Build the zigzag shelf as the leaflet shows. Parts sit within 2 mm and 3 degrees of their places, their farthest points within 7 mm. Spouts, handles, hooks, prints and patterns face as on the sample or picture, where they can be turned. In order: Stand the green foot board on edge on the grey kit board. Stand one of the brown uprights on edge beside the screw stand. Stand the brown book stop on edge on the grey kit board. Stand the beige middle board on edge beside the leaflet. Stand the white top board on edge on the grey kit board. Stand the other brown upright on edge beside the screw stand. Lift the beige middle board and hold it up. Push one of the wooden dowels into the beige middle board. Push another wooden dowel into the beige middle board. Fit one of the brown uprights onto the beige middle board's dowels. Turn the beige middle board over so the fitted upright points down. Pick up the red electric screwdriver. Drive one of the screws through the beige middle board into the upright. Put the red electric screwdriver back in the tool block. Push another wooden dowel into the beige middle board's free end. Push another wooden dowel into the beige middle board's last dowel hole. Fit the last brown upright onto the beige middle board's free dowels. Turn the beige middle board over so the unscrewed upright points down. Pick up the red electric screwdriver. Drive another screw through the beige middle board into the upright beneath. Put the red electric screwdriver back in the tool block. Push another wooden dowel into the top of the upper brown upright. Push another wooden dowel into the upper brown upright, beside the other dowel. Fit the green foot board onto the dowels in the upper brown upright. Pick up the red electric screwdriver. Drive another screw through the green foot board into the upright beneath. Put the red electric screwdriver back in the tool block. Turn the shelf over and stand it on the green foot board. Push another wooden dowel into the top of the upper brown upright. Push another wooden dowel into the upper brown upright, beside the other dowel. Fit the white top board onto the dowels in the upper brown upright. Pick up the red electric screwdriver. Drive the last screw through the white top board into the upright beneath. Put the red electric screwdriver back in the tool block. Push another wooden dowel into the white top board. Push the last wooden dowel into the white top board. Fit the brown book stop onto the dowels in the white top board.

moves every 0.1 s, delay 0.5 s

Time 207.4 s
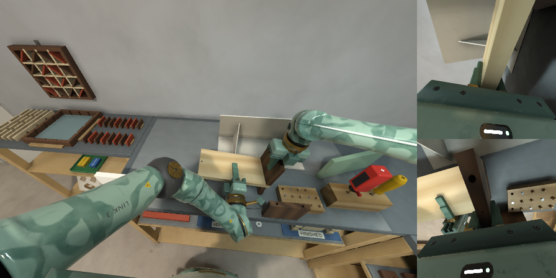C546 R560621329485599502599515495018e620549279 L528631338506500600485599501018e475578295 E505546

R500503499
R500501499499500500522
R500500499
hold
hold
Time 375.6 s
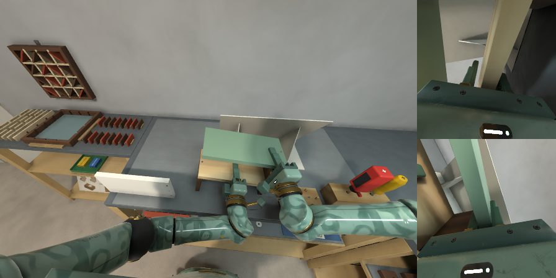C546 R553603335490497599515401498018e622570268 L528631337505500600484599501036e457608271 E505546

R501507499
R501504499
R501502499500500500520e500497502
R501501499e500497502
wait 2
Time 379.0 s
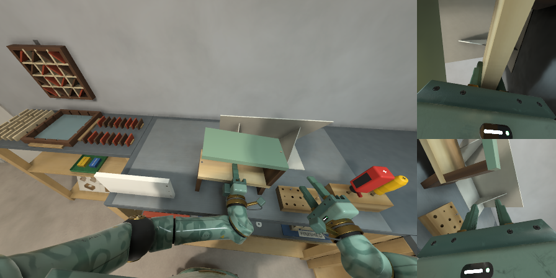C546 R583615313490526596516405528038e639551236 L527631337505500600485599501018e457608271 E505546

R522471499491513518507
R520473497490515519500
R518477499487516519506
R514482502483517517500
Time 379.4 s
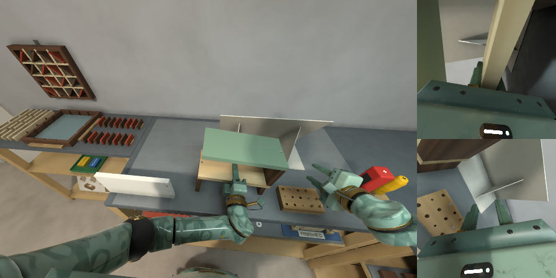C546 R594615325489553584525420554039e640545231 L528631337504500600485599501018e457608271 E505546

R512486503481517516503
R511489502480518514500
R511491501480518513500
R512493499479519511500
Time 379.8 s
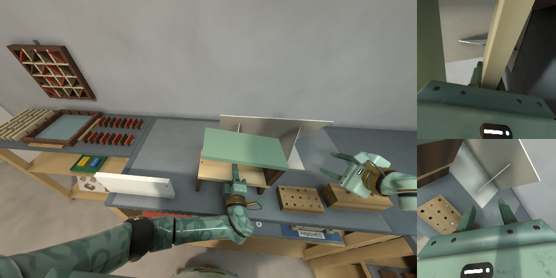C546 R604602326490565576558442557057e640543223 L528631337504500600485599501018e457608271 E505546

R513494498479519509500
R516496495479520507500
R519496492480521506500
R524497487480521504500
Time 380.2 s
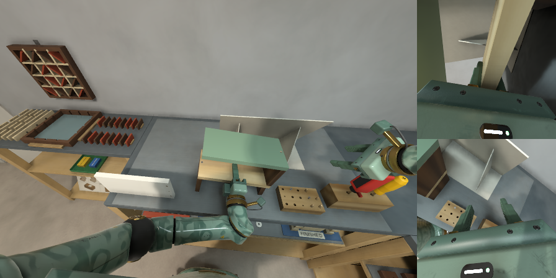C546 R609597327493580560579468552060e641541229 L528631337504500600485599501018e457608271 E505546

R527498482480521503500e498492513
R529499478482520501500 Le499500501
R529499478485517500500
R524501481488513500500
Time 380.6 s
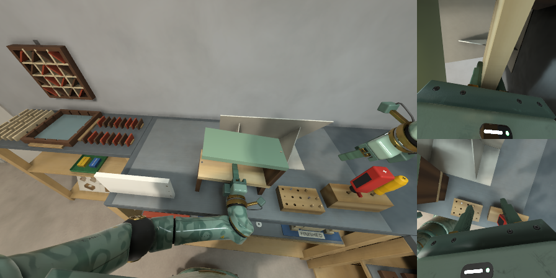C546 R617595326496595532596494529060e640539238 L528631337504500600485599501018e457608271 E505546

R517500486492509500500
R509500492
R503500497499501499500
hold
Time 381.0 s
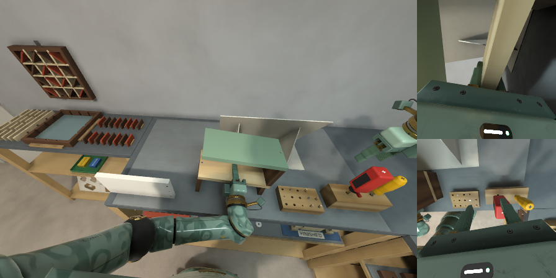C546 R629594318499600507600501501060e639538241 L528631337504500600485599501018e457608271 E505546

hold
hold
hold
hold
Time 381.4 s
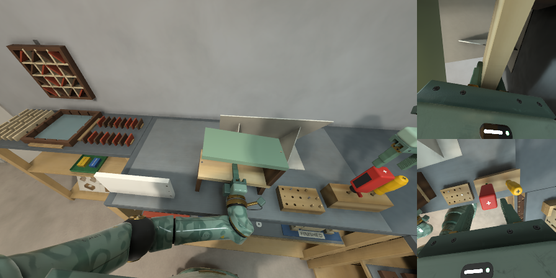C546 R634594314499600500600501493060e639538241 L527631337504500600485599501018e457608271 E505546

R500505498
R501512496501501500500
R501523496502501501500
R501532497
R500537499e500503503
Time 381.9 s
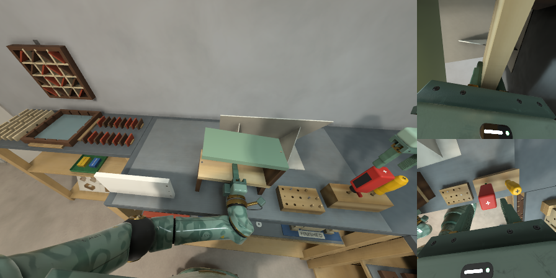C546 R634594314500600500600500493060e639538241 L528631337504500600485599501018e457608271 E505546

R500535500500501500490
R500524501
R500515500
R500506500
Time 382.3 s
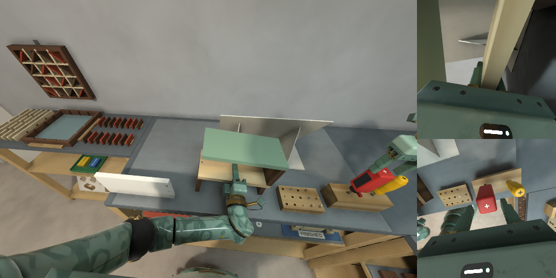C546 R634604313499600502600501492060e639540240 L527631337504500600485599501018e457608271 E505546

hold
hold
R499499499500500500460
R499499499500500500460
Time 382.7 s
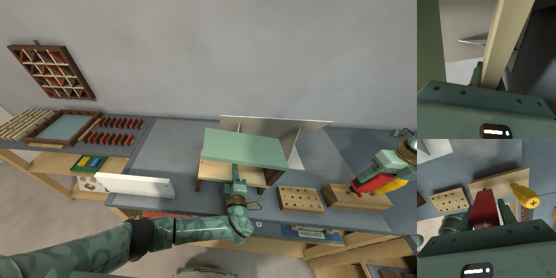C546 R634616313499600501600501491050e639541242 L527631337504500600485599501018e457608271 E505546

R500499499500500499460
R500499499500500500490
R501499499500500500490
R500499500500500500490
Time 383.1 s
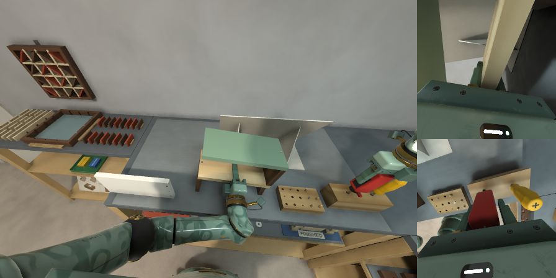C546 R634616313499600502600501492042e639541242 L528631337504500600485599501018e457608271 E505546

hold
hold
hold
hold
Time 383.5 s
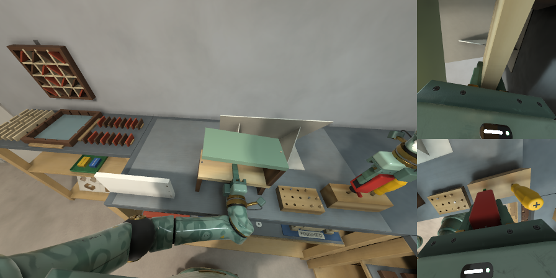C546 R634616313499600502600501492042e639541242 L528631337504500600485599501018e457608271 E505546

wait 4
R500493499
R500487499
R500477499
R500469499
R500463499
R500461499
R500467499
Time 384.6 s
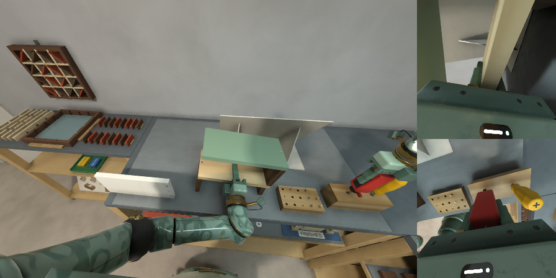C546 R634615313499600502600501492042e639541241 L527631337504500600485599501018e457608271 E505546

R499477499
R499488499
hold
R500498500
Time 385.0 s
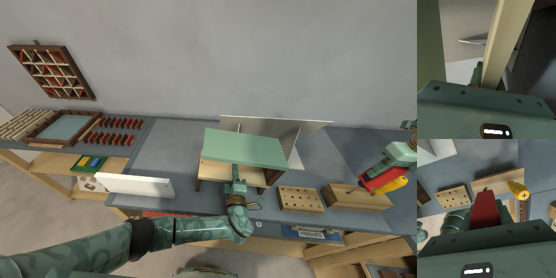C546 R634602313499600502600501491042e639539239 L527631337504500600485599501018e457608271 E505546

hold
R498498500500499500500
R493498500500498500500
R487496502500497500500
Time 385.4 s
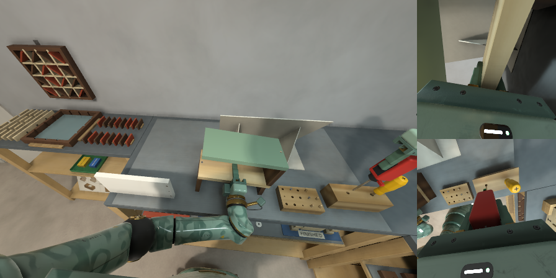C546 R634594313499600502600501491042e640538239 L527631337504500600485599501018e457608271 E505546

R476495504500494499500
R466494507500490499500
R458495508500487500500e497493517
R454495509499485500500e495493521
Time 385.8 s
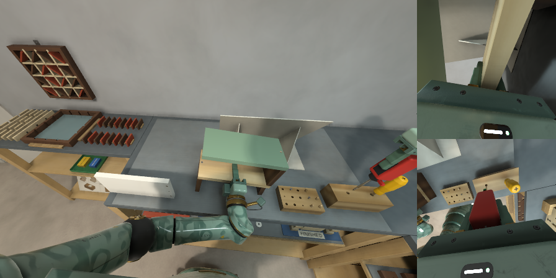C546 R634594313499600502600501492042e639538239 L527631337504500600485599501018e457608271 E505546

R453497509499483500500e494492524
R453500508499483500500
R455504508500484500500
R457511508500486500500
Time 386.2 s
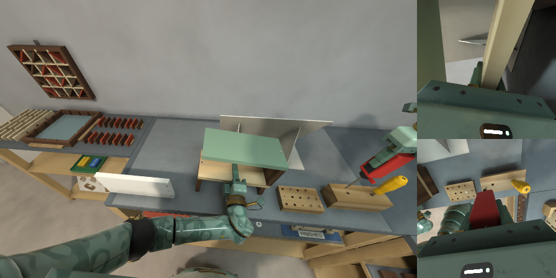C546 R622592315500600501600500503042e638536244 L528631337504500600485599501018e457608271 E505546

R462516508500489500500
R468517506500491500500
R478514504500494500500
R486510502500496500500
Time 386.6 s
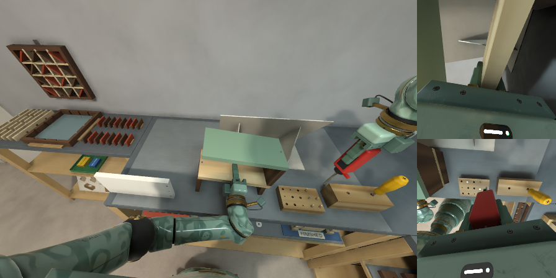C546 R602592319500600500596500527042e635534255 L528631337504500600485599501018e457608271 E505546

R493504501
hold
hold
hold
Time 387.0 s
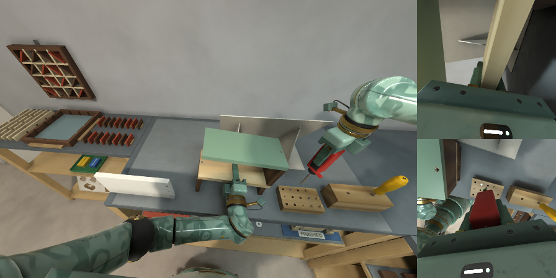C546 R587599322500600500591500542042e631535264 L528631337504500600485599501018e457608271 E505546

hold
hold
hold
R500503497
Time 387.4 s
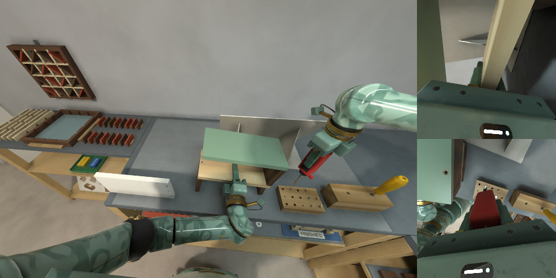C546 R585601322500600500590500544042e630536266 L528631337504500600485599501018e457608271 E505546

R500508495
R499510496
R499508498
R499505499
R500502499
R500501499
R500502499
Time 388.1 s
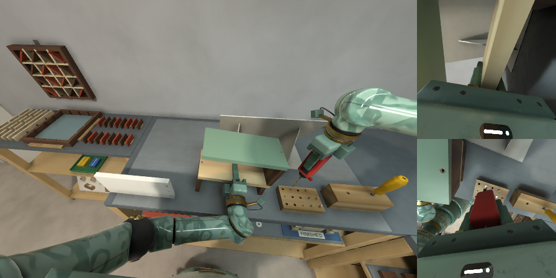C546 R585604321500600500590500544042e630537265 L527631337504500600485599501018e457608271 E505546

R500503499
R500504499
R500503500
hold
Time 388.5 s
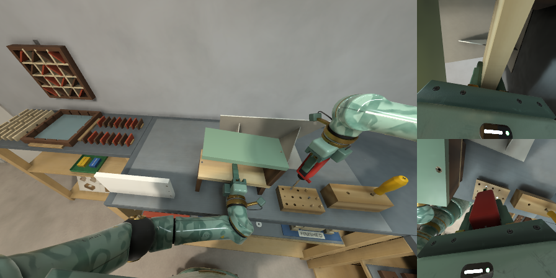C546 R585606321500600500590500544042e630538265 L528631337504500600485599501018e457608271 E505546

hold
hold
hold
R500502499
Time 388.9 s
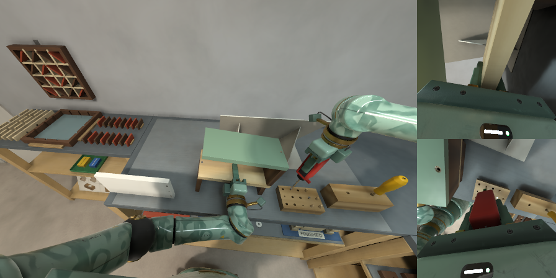C546 R585607321500600500590500544042e630538265 L528631337504500600485599501018e457608271 E505546

R500501499
R500500499
R500499499
R500497499
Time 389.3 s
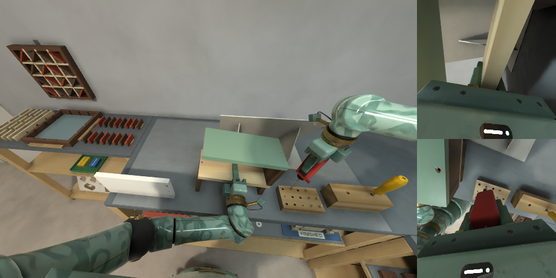C546 R585607321500600500590500544042e630538265 L528631337504500600485599501018e457608271 E505546

R500495500
R500494500
R500493500
R499492499
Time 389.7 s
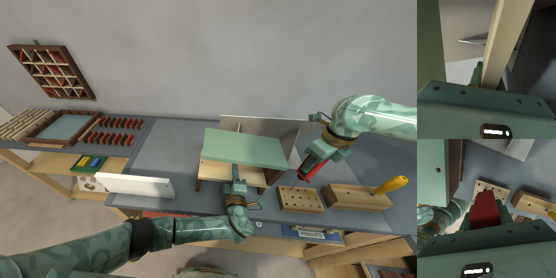C546 R584607321500600500590500544042e630538265 L528631337504500600485599501018e457608271 E505546

R499492499
R500491500
R500489500
R500488500
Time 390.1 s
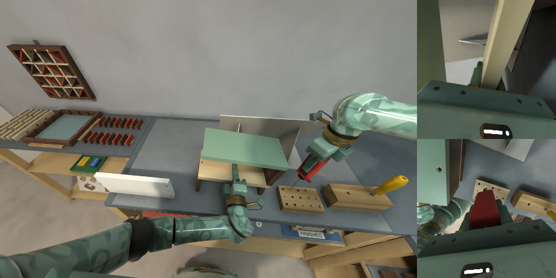C546 R585605321500600500590500544042e630538265 L527631337504500600485599501018e457608271 E505546

R499487500
R499484503
R500481506
R500482507
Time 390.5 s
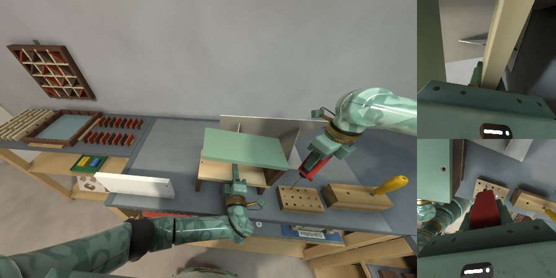C546 R585602321500600500590500544042e630536265 L527631337504500600485599501018e457608271 E505546

R500485506
R500490504
hold
hold
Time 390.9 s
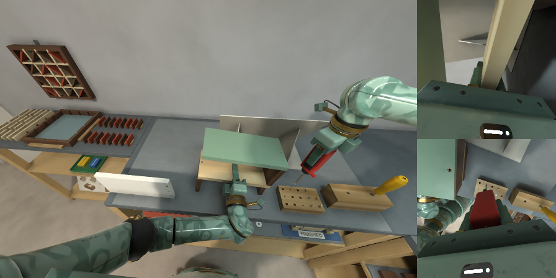C546 R585596322500600500590500544042e630534265 L528631337504500600485599501018e457608271 E505546

hold
hold
hold
R499500499
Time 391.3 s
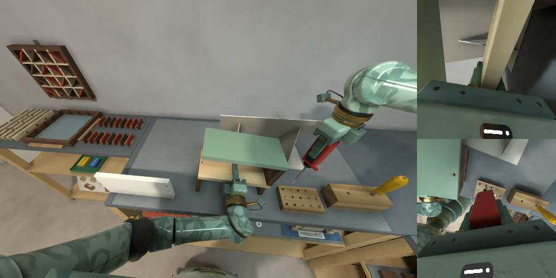C546 R585592324500600500590500544042e629532266 L527631337504500600485599501018e457608271 E505546

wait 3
R500491499
R500481499
R500468499
R499457500
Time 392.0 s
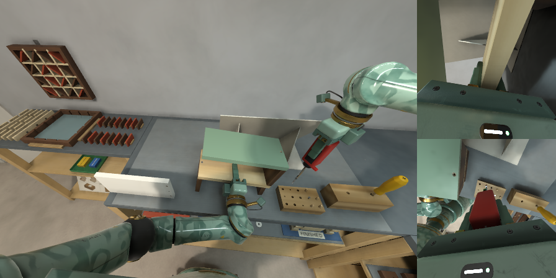C546 R584592324500600500590500544042e629532266 L528631337504500600485599501018e457608271 E505546

R497449501501499501500
R493445504501498502500
R486448509500496503500
R478454515500494505500
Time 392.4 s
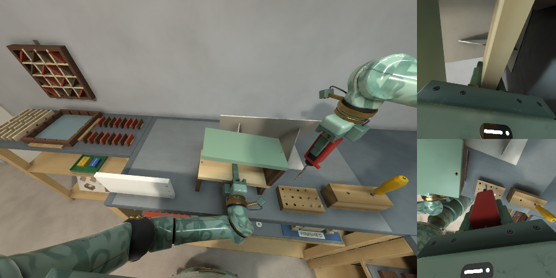C546 R585585324500600500590500544042e629529266 L527631337504500600485599501018e457608271 E505546

R472462520501492506500
R470470521502491507500
R475479517502492506500
R484486511501495504500
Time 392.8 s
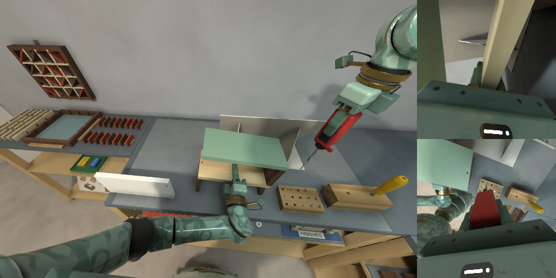C546 R580561327497600500588503548042e626519267 L527631337504500600485599501018e457608271 E505546

R492493505501497502500
hold
hold
hold
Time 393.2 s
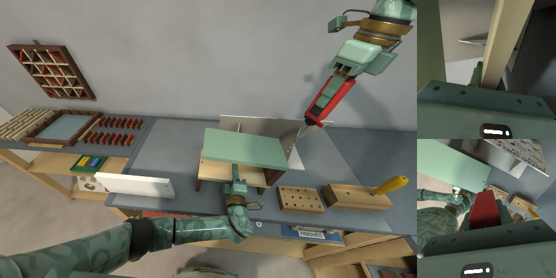C546 R570551334488599500582510557042e617514275 L528631337505500600485599501018e457608271 E505546

hold
hold
hold
R500498499
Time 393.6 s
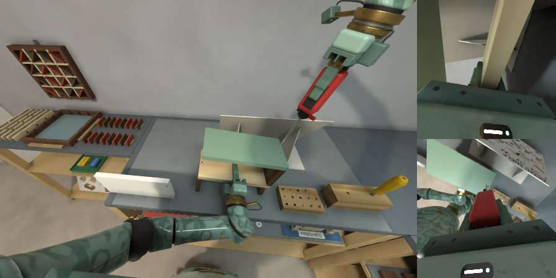C546 R568550336486599501580511559042e616513277 L528631337505500600485599501018e457608271 E505546

R501499498
R504501496
R506504495500501501500
R507505494
R505505495
R502505497
R499504499
R499503500
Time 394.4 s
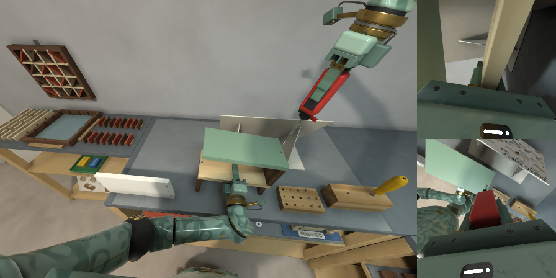C546 R570551334486599501580511559042e617514275 L528631337505500600485599501018e457608271 E505546

R499503499
R499504499
R499503499
R499503499
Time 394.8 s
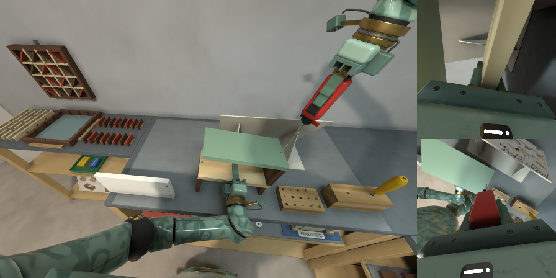C546 R571554333486599501580511558042e619516274 L528631337505500600485599501018e457608271 E505546

R499502499
hold
hold
hold
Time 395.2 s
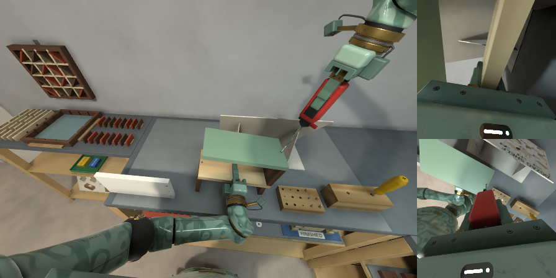C546 R571556333486599501581511558042e619517274 L527631337505500600485599501018e457608271 E505546

R499502500
R499505500
R499507499
R499506499e501501499
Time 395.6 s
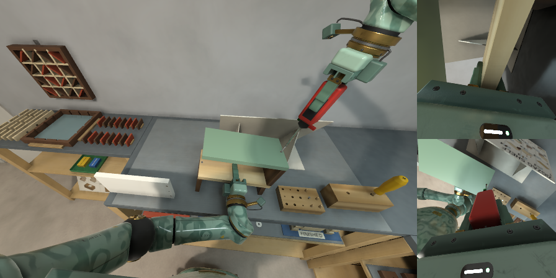C546 R571556333486599501580511558042e620517274 L528631337505500600485599501018e457608271 E505546

R499503499e500498499
hold
hold
hold
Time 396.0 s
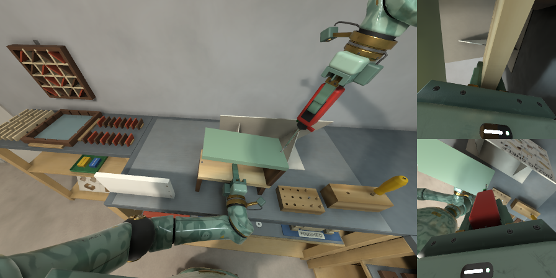C546 R570559333486599501581511558042e620519274 L528631337505500600485599501018e457608271 E505546

R499501499
R499503500
hold
hold
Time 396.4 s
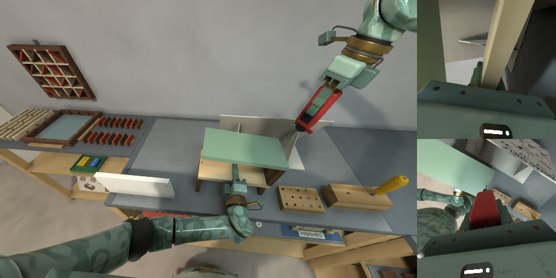C546 R570560333486599501580511558042e620518274 L528631337505500600485599501018e457608271 E505546

R499502499
R499504499
R499506499
R499508499
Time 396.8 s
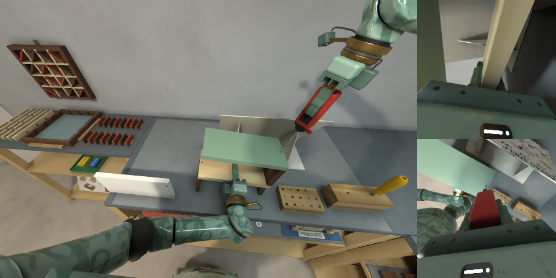C546 R570560334485599501580511558042e620518275 L528631337505500600485599501018e457608271 E505546

R498509500
R498510500
hold
hold
